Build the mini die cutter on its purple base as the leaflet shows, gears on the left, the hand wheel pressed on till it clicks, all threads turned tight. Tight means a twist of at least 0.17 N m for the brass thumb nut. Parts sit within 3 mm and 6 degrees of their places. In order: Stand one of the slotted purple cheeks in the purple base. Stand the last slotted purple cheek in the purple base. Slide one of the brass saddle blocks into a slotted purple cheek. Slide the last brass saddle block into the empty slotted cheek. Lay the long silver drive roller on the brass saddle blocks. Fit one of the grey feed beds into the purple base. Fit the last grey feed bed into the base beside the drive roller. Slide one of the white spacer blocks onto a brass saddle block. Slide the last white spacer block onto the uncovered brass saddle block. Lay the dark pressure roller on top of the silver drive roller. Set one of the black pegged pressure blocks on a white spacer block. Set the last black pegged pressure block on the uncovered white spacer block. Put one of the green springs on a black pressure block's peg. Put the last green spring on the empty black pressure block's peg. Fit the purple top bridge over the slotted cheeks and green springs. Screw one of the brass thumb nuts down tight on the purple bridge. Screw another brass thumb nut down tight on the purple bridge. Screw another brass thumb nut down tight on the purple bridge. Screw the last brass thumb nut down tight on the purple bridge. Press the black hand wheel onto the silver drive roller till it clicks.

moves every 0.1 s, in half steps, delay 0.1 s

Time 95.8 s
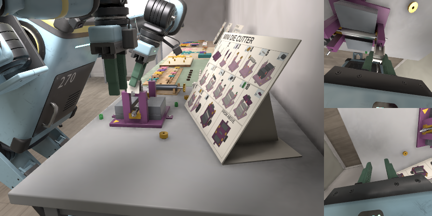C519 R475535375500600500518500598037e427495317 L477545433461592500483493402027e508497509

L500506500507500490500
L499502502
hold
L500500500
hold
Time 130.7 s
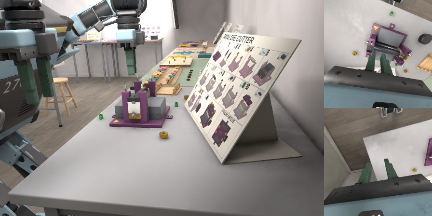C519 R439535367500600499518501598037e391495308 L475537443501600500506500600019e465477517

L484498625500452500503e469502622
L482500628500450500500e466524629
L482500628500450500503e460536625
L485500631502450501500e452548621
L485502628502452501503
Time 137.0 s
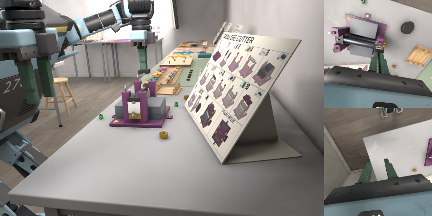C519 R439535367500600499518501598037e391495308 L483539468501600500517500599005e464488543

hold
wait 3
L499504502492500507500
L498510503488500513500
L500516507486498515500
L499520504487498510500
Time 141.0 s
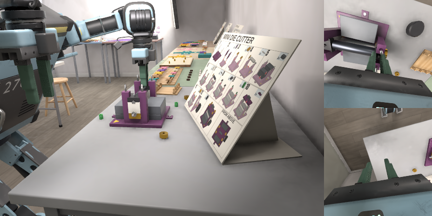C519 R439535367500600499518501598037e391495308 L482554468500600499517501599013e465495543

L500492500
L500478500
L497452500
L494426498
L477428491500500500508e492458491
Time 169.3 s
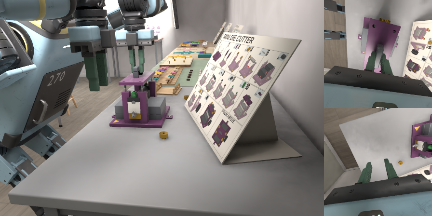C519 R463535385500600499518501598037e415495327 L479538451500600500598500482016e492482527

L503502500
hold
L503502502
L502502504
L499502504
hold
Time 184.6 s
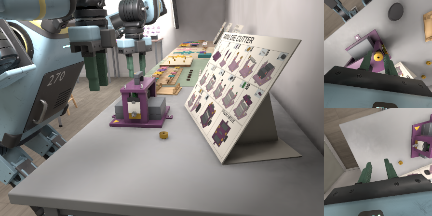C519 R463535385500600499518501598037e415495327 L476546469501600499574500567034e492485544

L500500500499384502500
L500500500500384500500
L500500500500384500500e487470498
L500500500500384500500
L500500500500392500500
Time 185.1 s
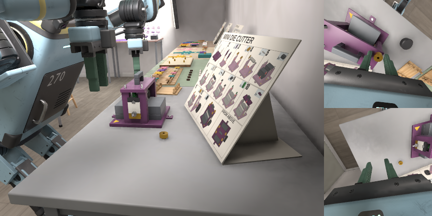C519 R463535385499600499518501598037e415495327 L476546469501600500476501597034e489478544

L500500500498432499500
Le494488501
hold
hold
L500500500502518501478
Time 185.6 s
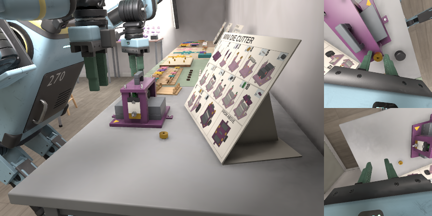C519 R463535385500600499518501598037e415495327 L476546469502600499439502579034e487474543

L500500500502540501500
L500500500500572500500
L500500500500602500500e511524506
L500500500500614500500
L500500500500618500500
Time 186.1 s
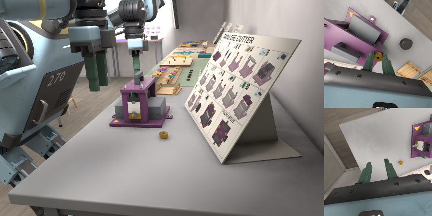C519 R463535385500600499518501598037e415495327 L476546469501600500495500600024e489478544

L501500498500618500500e512530501
L500500497500616500500
L500500497500618500500e508522499
L500498497500618500500
L500498497500618500500
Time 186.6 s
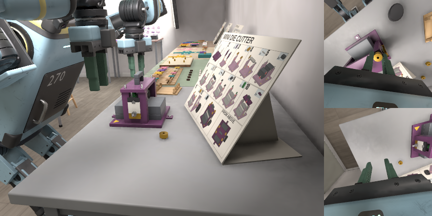C519 R463535385500600499518501598037e415495327 L476546469500600499586500550024e492486545

L500498497500616500500e508526496
L500498497500616500500
L500498497500616500500e505518496
L500498497500618500500
L498498499501616498500
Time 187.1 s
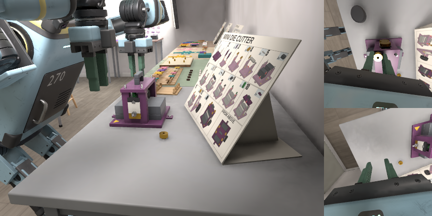C519 R463535385500600499518501598037e415495327 L476546469500600500585500447024e494492544

L498498499500616500500e504516495
L498498499500616500500
L498498499500618500500
L498498499500618500500e503516492
L498498499500618500500
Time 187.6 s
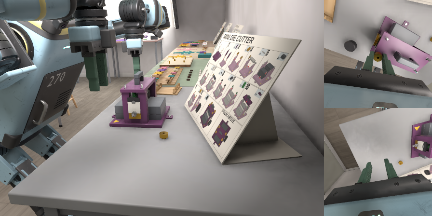C519 R463535385500600499518501598037e415496327 L476546469501600500493500400024e495498543

L498498499501618498500
L498498499501618498500
L498498499501618498500e502512494
L498498499502616501500
L500498500502610501500
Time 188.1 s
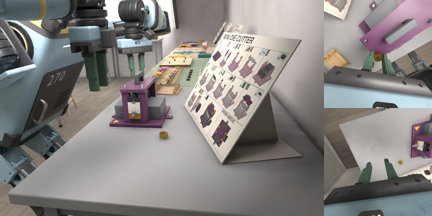C519 R463535385500600499518501598037e415495327 L476546469501600500408501460024e496503542

L500498500500570500500
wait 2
L500498500500500500500
hold
L500498500500498500510
L500498500500482500500
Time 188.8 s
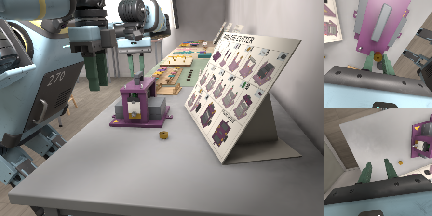C519 R463535385500600499518501598037e415495327 L476546469501600500400501500024e496506542

L500498500500462500500
L500500500500428500500e498480503
L500500500500398500500
L500500500500384500500
L499502502500382500500
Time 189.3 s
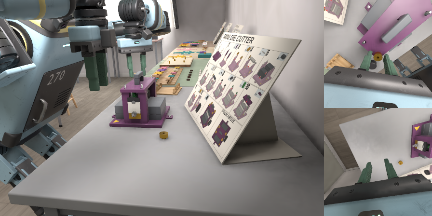C519 R463535385500600499518501598037e415495327 L476546469501600500412501452034e496503542

L500500500498382499500e498478503
L498498499498382499500
L499498502500382500500
L500500500499382502500e495478504
L500502500499382502500
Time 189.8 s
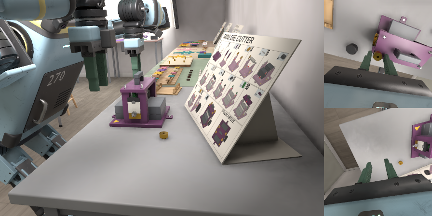C519 R463535385500600499518501598037e415495327 L476546469501600500502500400034e495498543

L500500500500382500500
L500498500500382500500e494476501
L500500500500384500500
L500500500500382500500e493474502
L500500500499380502500
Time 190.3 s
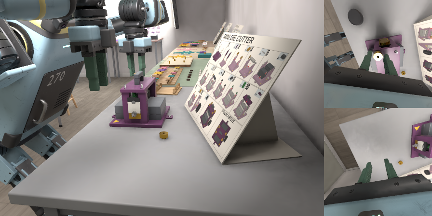C519 R463535385500600499518501598037e415495327 L476546469500600500589500455034e494492544

L500500500500380500500
L500500500500384500500e492472501
L500500500500384500500
L500500500498382499500
L500500500498380499500e489470502
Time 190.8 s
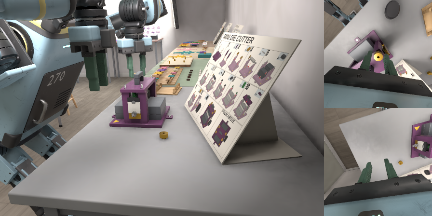C519 R463535385500600499518501598037e415495327 L476546469500600500581500559034e492486544

L500500500500382500500
L500500500499384502500
L500500500497382500500e487472500
L499500502500382500500
L500498500500390500500e485466494
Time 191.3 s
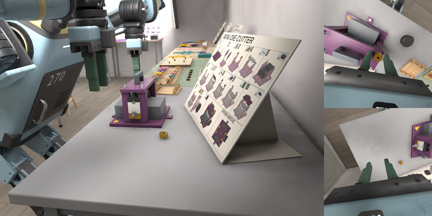C519 R463535385500600499518501598037e415495327 L476546469501600499485501599034e489479544

L501500498500430500500
L500500500500474500500
hold
hold
L500500500500518500478
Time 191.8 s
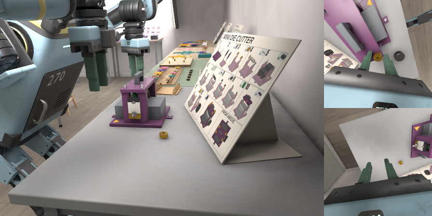C519 R463535385500600499518501598037e415495327 L476546469501600500437501577034e487474543

L500500500500540500500
L500500500500574500500
L500500500500602500500e512528504
L500500500500614500500
L500500500500618500500e510526503
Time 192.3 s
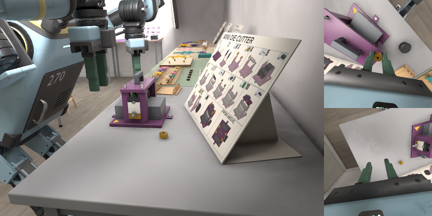C519 R463535385500600499518501598037e415495327 L476546469501600499482501598024e489478544

L501500498500618500500
L501498498500620500500
L501498498500618500500e508526499
L500498497500616500500
L500498497500618500500
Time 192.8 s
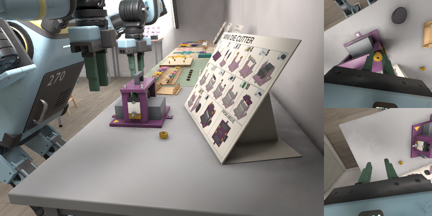C519 R463535385500600499518501598037e415495327 L476546469500600499579500562024e492486545

L500498497500618500500e508524493
L500498497501618498500
L500498497501618498500e506520495
L500498497500620500500
L500498497500618500500e505520496
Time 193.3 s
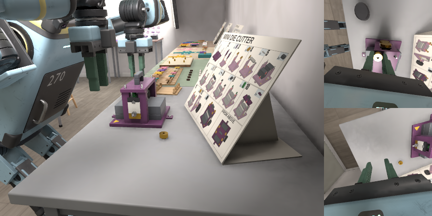C519 R463535385500600499518501598037e415495327 L476546469500600500591500459024e494493544

L498498499500620500500
L498498499500618500500e504518495
L498498499502618501500
L498498499502618501500e505516494
L498498499500616500500
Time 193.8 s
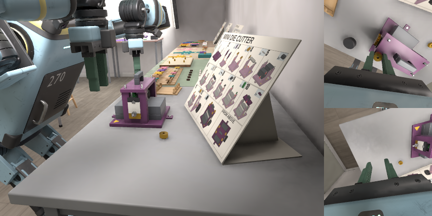C519 R463535385500600499518501598037e415496327 L477546469501600500504500400024e495499543

L498498499500618500500
L498498499501620498500e504516495
L498498499501618498500
L498498499501616498500e502514497
L500496500500610500500
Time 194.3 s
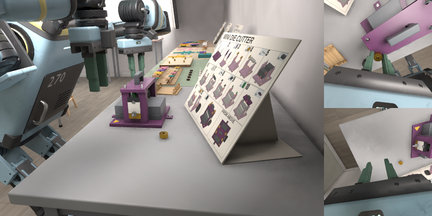C519 R463535385499600499518501598037e415496327 L476546469501600500414501450024e496504542

L500496500500570500500
hold
L500496500501504498500
hold
L500496500500496500510
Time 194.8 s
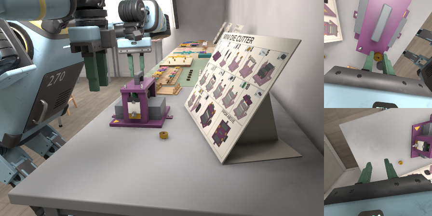C519 R463535385500600499518501598037e415495327 L476546469501600500400501500024e496506542

L500496500500482500500
L500498500500462500500
L500502500500428500500e497480500
L499502502500398500500
L499500502500384500500
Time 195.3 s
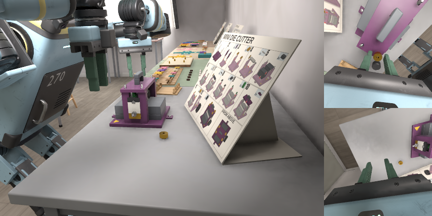C519 R463535385500600499518501598037e415495327 L476546469501600500404501471034e496504542

L500500500500382500500
L500500500500380500500e499480502
L500500500500382500500
L500500500500382500500e496478505
L500500500499382502500
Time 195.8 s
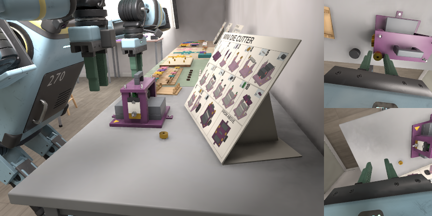C519 R463535385500600499518501598037e415495327 L476546469501600501482501402034e495499542

L500500500498378499500e495478506
L500500500500380500500
L500500500500380500500e494472505
L500500500500380500500
L499500502500380500500
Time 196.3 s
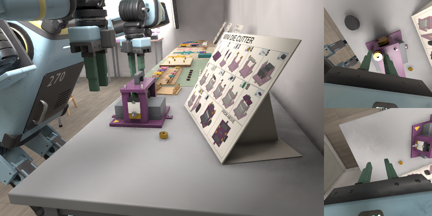C519 R463535385500600499518501598037e415495327 L476546469500600500579500439034e494494544

L500500500498382499500e494478505
L500500500498380499500
L500500500499382502500e492476504
L500500500499380502500
L500498500500380500500e490470500
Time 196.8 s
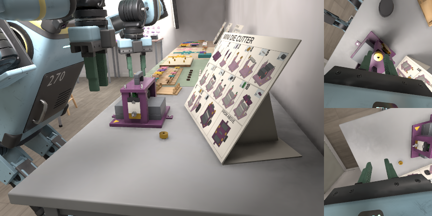C519 R463535385500600499518501598037e415495327 L476546469500600500590500543034e492487544

L498500499500380500500
L500500500500380500500
L500500500498380499500e487468500
L500500500498382499500
L500500500499382502500e485468496
